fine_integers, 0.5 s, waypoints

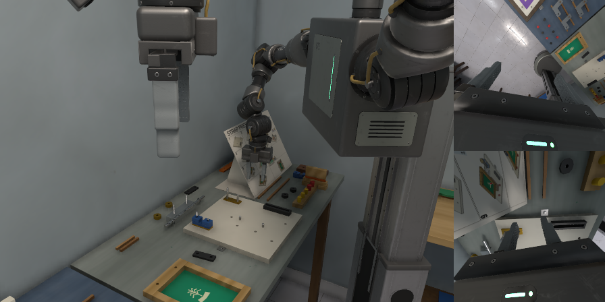R 230 -419 111, 0 0 -100, -93 37 0, 46. L 427 476 587, 0 0 -100, 0 -100 0, 110. Base. Camera 381 856 703, -3 -93 -36, -100 2 2
22972,-41869,11091,-17681,25938,-26,4561,42714,47614,58725,31411,-1,1,11000,0,0,0

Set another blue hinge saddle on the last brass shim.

13180,-51824,10234,-6841,30664,-50,4561,42750,47715,58659,31411,0,-2,11000,14,0,1
